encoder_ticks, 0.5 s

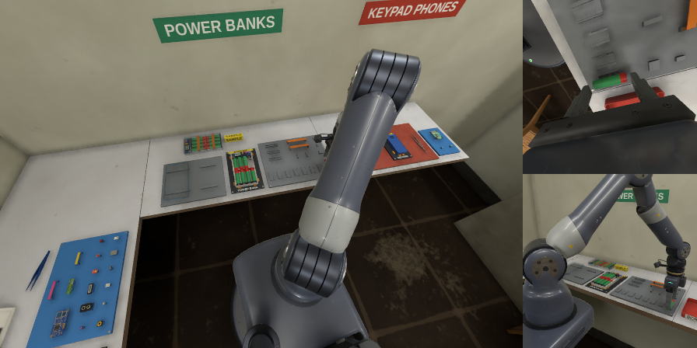R joints 41 52 84 0 44 -125, 424 -316 826, 0 0 -100, 99 -10 0, 74. Torso joints 512. Base. Camera 9 130 1526, 53 -17 -83, -31 -95 0
2514,2644,3001,2046,2545,627,74,512,0,0,2048

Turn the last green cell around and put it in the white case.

2514,2655,3000,2046,2536,623,58,512,0,0,2048
